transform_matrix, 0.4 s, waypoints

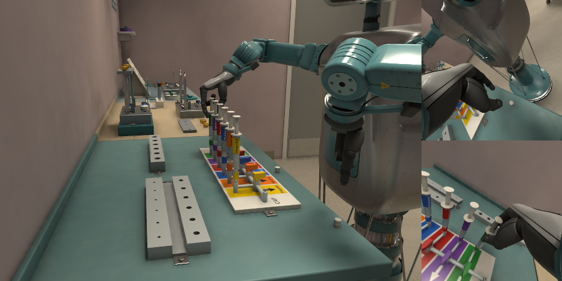R 467 -174 143, 7 26 -96, 99 9 10, 0, tips 16 37 123, 16 61 125, 7 45 63. L 266 273 112, 0 0 -100, 41 91 0, 16, tips 15 -25 125, 16 -69 125, 6 -43 74. Base. Camera 573 833 335, -10 -96 -26, -99 10 0
right matrix: -0.114 0.991 0.072 0.467 0.961 0.092 0.259 -0.174 0.250 0.099 -0.963 0.143; gripper: 0.000; thumb: 0.016 0.037 0.123; index: 0.016 0.061 0.125; middle: 0.007 0.045 0.063
left matrix: -0.910 0.415 0.004 0.266 0.415 0.910 0.001 0.273 -0.003 0.002 -1.000 0.112; gripper: 0.016; thumb: 0.015 -0.025 0.125; index: 0.016 -0.069 0.125; middle: 0.006 -0.043 0.074
base: 0.000 0.000 0.000

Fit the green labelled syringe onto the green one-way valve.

right matrix: -0.111 0.993 0.046 0.466 0.962 0.096 0.257 -0.174 0.250 0.073 -0.965 0.142; gripper: 0.002; thumb: 0.016 0.036 0.123; index: 0.016 0.062 0.125
left matrix: -0.910 0.415 0.002 0.268 0.415 0.910 0.001 0.273 -0.002 0.002 -1.000 0.112; index: 0.016 -0.068 0.124
base: 0.000 -0.001 0.000
